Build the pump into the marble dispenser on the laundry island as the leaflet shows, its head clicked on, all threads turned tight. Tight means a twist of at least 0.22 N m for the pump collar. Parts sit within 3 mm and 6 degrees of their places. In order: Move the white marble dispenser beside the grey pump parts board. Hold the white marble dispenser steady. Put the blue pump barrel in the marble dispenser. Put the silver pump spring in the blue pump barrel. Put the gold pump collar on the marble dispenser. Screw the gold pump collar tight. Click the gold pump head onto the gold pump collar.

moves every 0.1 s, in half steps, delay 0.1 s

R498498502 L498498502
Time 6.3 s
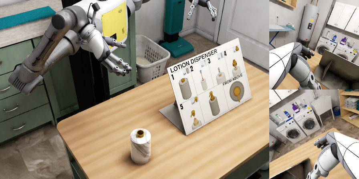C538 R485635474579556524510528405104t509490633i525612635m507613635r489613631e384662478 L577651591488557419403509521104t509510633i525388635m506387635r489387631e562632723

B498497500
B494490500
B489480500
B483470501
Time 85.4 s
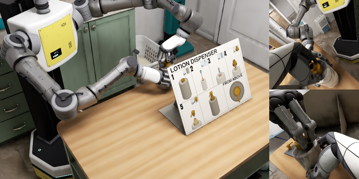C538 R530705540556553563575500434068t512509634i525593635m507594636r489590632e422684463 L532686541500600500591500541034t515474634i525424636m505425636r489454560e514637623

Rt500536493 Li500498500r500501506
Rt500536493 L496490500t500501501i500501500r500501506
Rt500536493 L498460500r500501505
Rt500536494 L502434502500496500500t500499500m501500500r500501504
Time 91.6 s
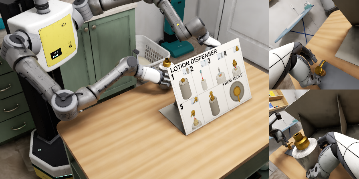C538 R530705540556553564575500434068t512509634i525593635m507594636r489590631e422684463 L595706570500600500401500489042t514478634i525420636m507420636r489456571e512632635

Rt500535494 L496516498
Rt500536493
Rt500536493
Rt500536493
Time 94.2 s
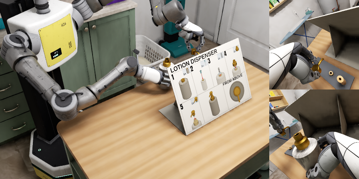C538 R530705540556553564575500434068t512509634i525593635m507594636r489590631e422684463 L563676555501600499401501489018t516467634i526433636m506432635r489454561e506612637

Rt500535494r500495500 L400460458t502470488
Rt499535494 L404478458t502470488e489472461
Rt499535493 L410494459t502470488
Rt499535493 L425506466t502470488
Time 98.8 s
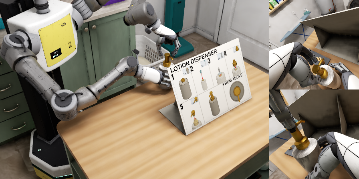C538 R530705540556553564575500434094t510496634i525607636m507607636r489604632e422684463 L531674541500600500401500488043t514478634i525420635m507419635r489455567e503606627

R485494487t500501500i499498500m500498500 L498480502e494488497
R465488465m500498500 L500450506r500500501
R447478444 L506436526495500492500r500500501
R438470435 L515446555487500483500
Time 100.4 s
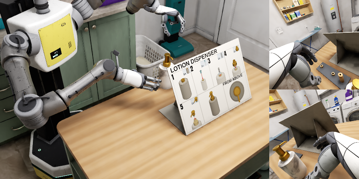C538 R509691516556553564575500434093t510497634i524605636m507606635r489606632e398672442 L541659567527594479404524485045t514480634i526419635m507419635r489456571e496609663

hold
hold
hold
hold
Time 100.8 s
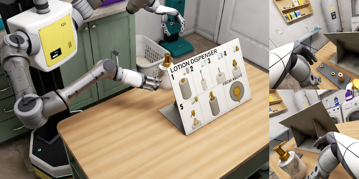C538 R509691516556553564575500434093t510497634i524605636m507606635r489606632e398672442 L541659567527594479404524485045t514480634i526419635m507419635r489456571e496609663

hold
hold
hold
hold
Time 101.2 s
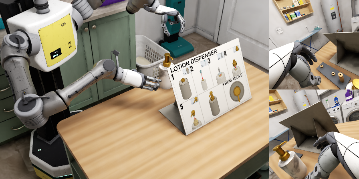C538 R509691516556553564575500434093t510497634i524605636m507606635r489606632e398672442 L541659567527594479404524485045t514480634i526419635m507419635r489456571e496609663

done
